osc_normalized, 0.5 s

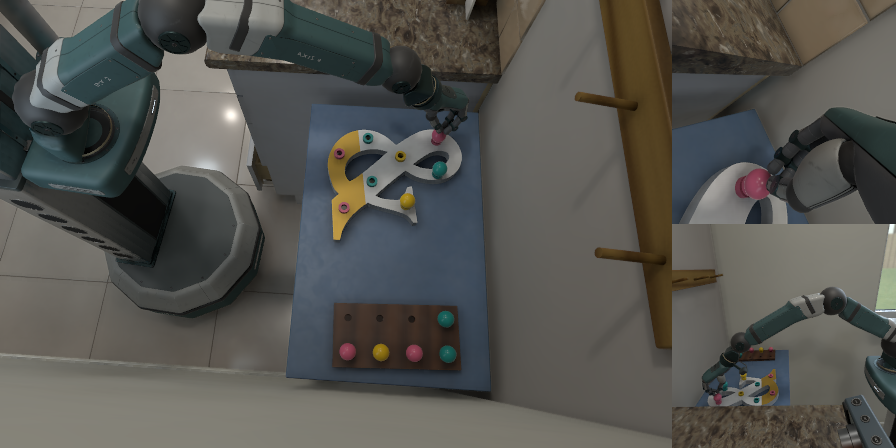R 782 154 80, 11 -17 -98, 90 44 3, 0, tips 16 42 122, 23 56 124, 6 54 124. Base. Camera 633 -366 895, -5 31 -95, 99 16 0

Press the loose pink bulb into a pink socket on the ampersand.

[-0.005, -0.001, -0.151, 0.046, 0.054, -0.089, 0.87, -0.006, -0.061, 0.018, 0.009, 0.008, 0.008, 0.000, 0.026, 0.011, 0.000, 0.000, 0.000]
